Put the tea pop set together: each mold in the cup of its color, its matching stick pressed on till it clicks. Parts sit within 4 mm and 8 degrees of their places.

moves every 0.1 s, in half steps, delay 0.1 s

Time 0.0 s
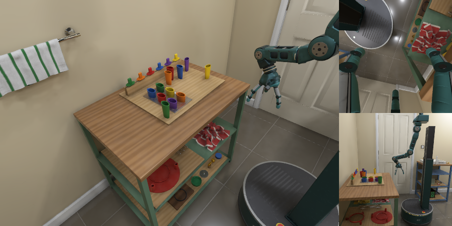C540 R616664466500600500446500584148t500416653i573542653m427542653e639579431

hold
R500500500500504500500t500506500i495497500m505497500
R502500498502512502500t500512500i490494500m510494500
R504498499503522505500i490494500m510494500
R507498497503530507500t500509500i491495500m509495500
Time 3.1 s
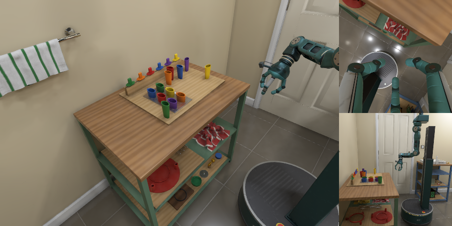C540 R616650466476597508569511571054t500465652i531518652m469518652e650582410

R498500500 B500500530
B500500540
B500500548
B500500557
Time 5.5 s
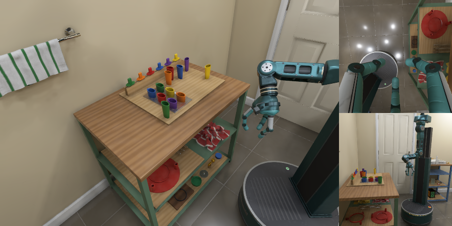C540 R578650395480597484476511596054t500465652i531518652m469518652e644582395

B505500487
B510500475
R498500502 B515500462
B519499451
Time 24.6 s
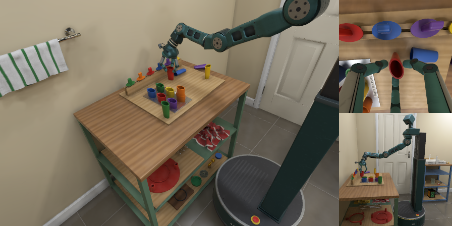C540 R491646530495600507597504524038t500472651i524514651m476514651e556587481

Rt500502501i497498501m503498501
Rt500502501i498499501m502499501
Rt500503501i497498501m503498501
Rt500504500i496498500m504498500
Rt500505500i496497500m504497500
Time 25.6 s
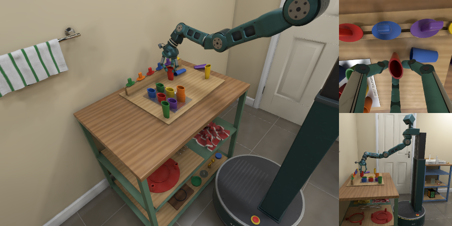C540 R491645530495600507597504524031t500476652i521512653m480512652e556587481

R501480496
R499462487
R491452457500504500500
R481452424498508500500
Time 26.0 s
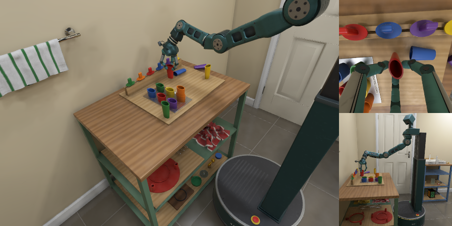C540 R491640528494600507597504523030t500476652i521512653m480512652e556589481

R476460401498510498500
R475470395498510498500
R476480393500510500500
R476484393500510500500
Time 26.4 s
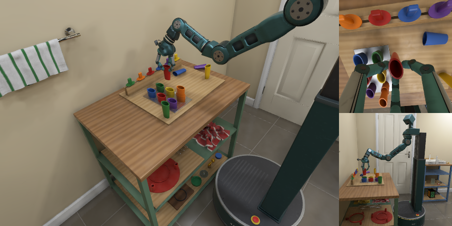C540 R486633508496600507599503517030t500476652i521512653m480512652e555597470

R476486393498510500500
R476488391498508500500
R476494393498508500500
R478498399498508498500
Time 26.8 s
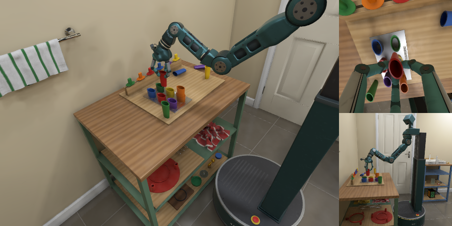C540 R481630486496600507599504510030t500476652i521512653m480512652e553603457

R484506423500508498500
R490512451
R495510476
R497504493498500502500
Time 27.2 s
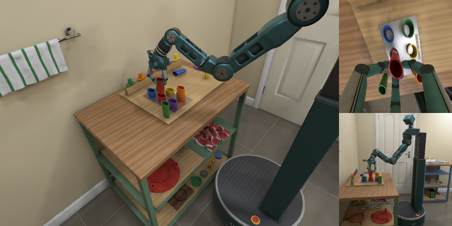C540 R478632471497600507600502505030t500476652i521512653m480512652e552606448

Rm511495495
hold
R500502500m511495495
R500512500502500500500m511495495
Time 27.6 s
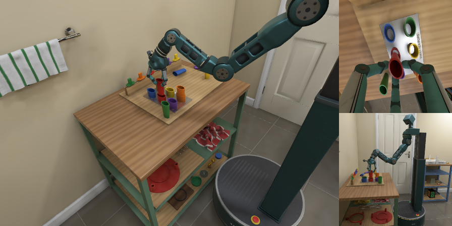C540 R478632471497600506600503505030t500476652i521512653m480511652e552606448

R502524500504498499500m511495496
R502536500504498499500i488493494m511495496
R500540500m511495496
R500538500m511495495
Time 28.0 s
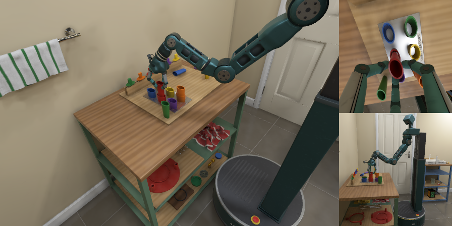C540 R478638471497600509600502506030t500477652i521512652m480512652e553608447

R500530500m511495495
R500524500m511495495
R500518500m511496496
Rm511496496
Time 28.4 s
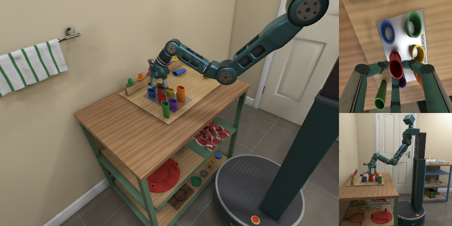C540 R478644471497600509600503506030t500477652i521512652m480511652e555610446

Rm511496496
R500500500m511496495
Rm511496495
Rt500505498i491495496m509497497
Rt500502499i497498499m503499499
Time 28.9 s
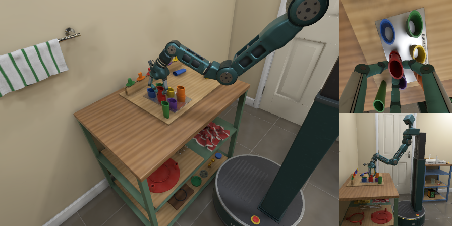C540 R478644471497600509600503506030t500477652i521512652m480511652e556610446

Rt500499500i501500500m499500500
Rt500499500m499501500
Rt500498500i501501500m498501500
Rt500498500i502501500m498501500
Rt500494500i505503500m494503500
Rt500493500i506504500m493504500
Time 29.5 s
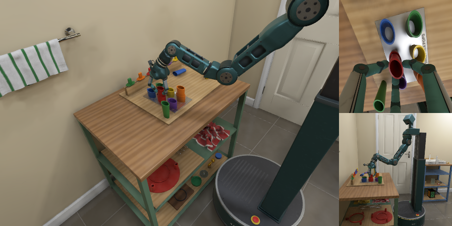C540 R478644471497600509600503506035t500474652i523513653m478513652e556610446

hold
hold
hold
hold
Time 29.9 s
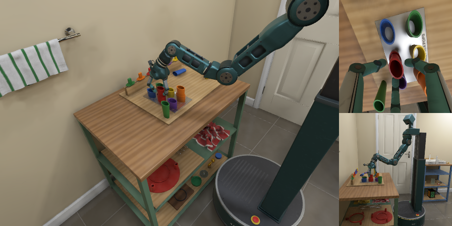C540 R478644471497600509600503506050t500467652i529517653m471517652e556610446

R500496500
R500482500
R501466494
R509460465498494500500
R516462432494490499500t500498500i501501500m499501500
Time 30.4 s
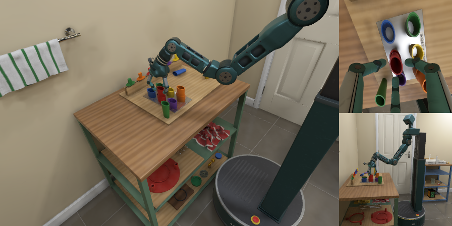C540 R478640470497600509600503506050t500467652i529517653m471517652e555609446

R521474408493488496500
R523484403493488496500
R521494402493488496500
R519502412493488496500
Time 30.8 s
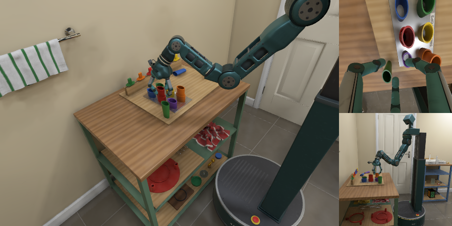C540 R483635451497600504599502515053t500465652i530517653m470517653e556612440

R514512435495492497500
R510518461496494497500
R506514483
hold
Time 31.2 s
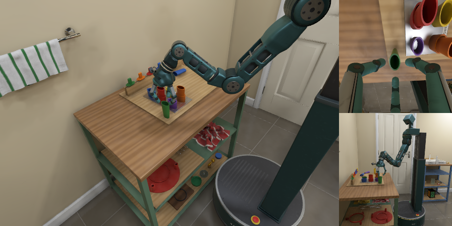C540 R485637439499600501598500521053t500465652i530517653m470517653e559614435

hold
hold
R498516502498500500500i498499499m501499499
R498532502t500504499i494496498m506497498
R500538500t500501500i498499500m502499500
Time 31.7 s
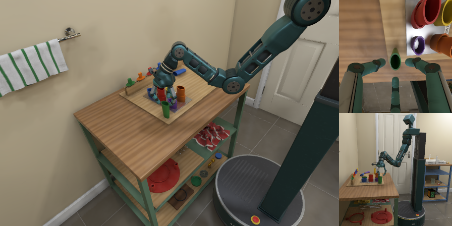C540 R485639439500600500598500521052t500465652i530517653m470517652e559614434

R500530500t500504501i497498501m503498501
R500516500t500503501
R500506500t500501500i498499500m501499500
Rt500505499i493496498m507496498
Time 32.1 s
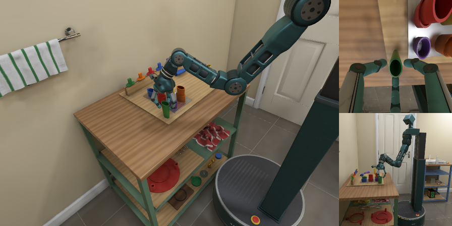C540 R485645439500600500598500521045t500469653i526515653m474515653e561616434

Rt500503500i497498500m503499500
Rt500504500i496498500m503498500
Rt500504501i497498501m502499501
Rt500505500i496498500m503498500
